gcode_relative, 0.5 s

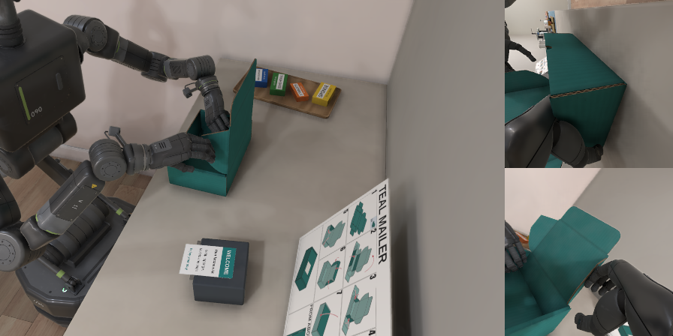R 554 27 951, 41 48 -78, 49 60 63, 45, tips 15 17 124, 21 76 126, 4 76 125, -13 77 122, -28 80 109. L 509 289 826, 74 17 -65, -17 98 5, 45, tips 15 -17 124, 21 -77 125, 4 -77 125, -12 -77 122, -28 -79 109. Base. Camera 978 -587 1674, -29 64 -71, 89 45 4

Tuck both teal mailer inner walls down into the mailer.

T1 G91 G1 X-3.5 Y23.0 Z0.6 A-0.3 B0.4 C1.4 S45.3
T1 M100 (index) 0.0 1.2 -0.4
T2 G91 G1 X0.3 Y0.3 Z-0.3 A0.0 B0.0 C0.0 S44.4
